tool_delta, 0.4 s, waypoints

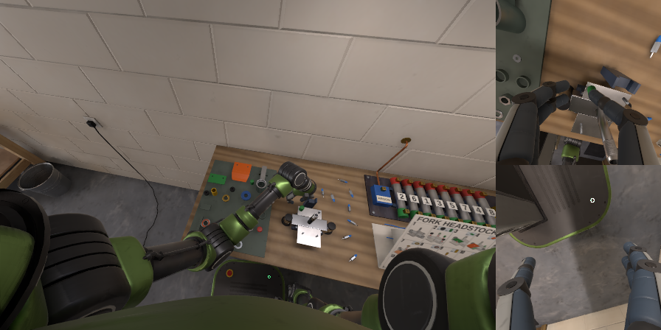R 204 1189 -86, 3 100 8, 37 -9 92, 126, tips 0 -75 146, 12 74 147, -12 74 147. L 218 787 318, -2 100 0, 100 2 0, 28, tips 0 24 145, 12 -21 146, -12 -21 146. Base. Camera 1727, 0 84 54, 100 0 0

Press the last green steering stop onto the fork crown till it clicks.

R500500500t500500500 L588373496499499436502t500500500i500498500m500498500 B500500500
